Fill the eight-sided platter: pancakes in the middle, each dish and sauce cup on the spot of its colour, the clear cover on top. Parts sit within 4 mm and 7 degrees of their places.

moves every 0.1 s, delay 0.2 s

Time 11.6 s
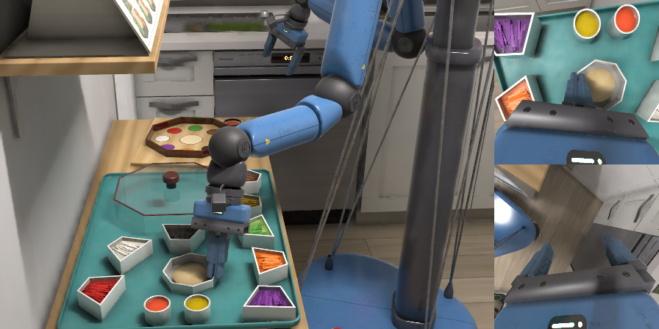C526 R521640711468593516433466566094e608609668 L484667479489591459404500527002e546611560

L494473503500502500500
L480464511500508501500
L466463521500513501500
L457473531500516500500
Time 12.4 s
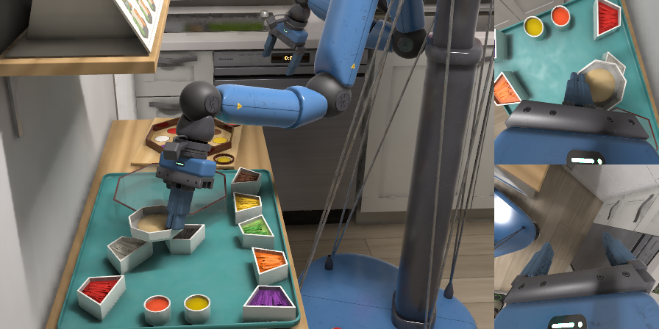C526 R521640711468593516433466566094e608609668 L463649494479590463414501552002e541610561

L466500555501515501500
L471500557500514501500
L475499559500513500500
L479500561501513500500
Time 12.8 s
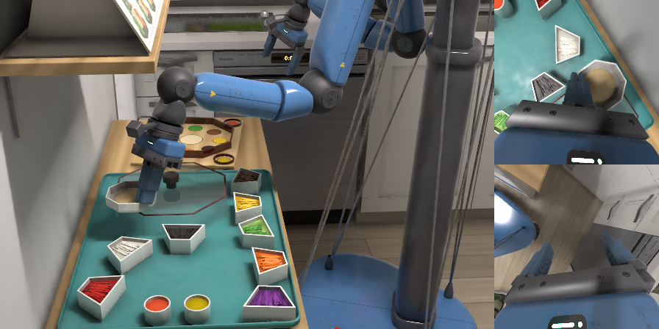C526 R521640711468593516433466566094e608609668 L446649518471591470428500570002e537610565

L482500562501513501500
L487500563501513501500
L492499564501513500500
L497499564501513500500
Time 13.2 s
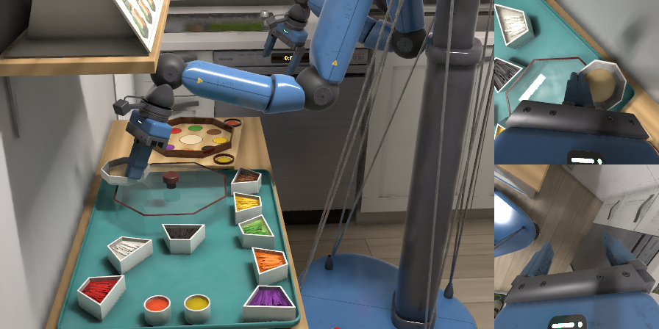C526 R521640711468593516433466566094e608609668 L437649545465590476444500583002e536610570

L500499564500513500500
L505500564500513500500
L509500564501513500500
L515500563501514500500
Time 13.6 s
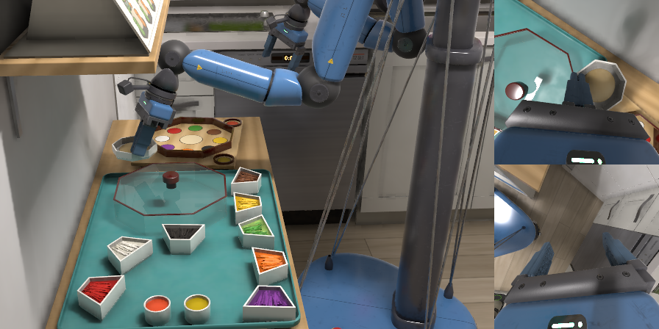C526 R521640711468593516433466566094e608609668 L436649573461591483461501592002e537610576

L520500561501515500500
L525501558501515500500
L529504556501515500500
L532510550501516500500
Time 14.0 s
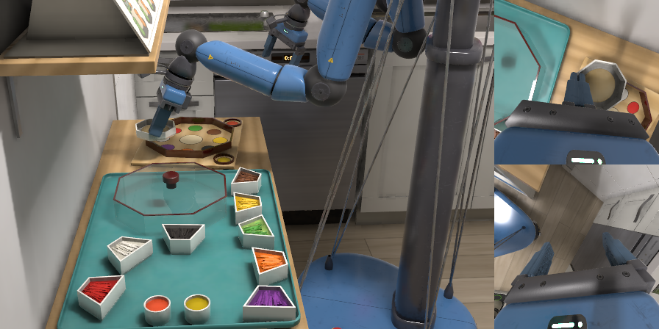C526 R521641711468593516433466566094e608609668 L442649598459591491479501598002e541611580

L532515542501515500500
L523516526501510500500
L513514512500505500500
L505511504
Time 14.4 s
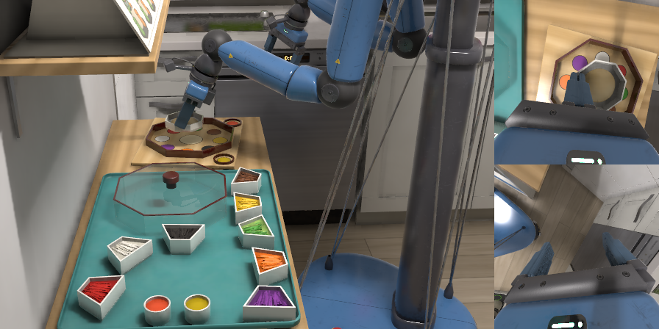C526 R521640711468593516433466566094e608609668 L457654621457590502504500600002e549612580

L501508501
L500504500
hold
hold
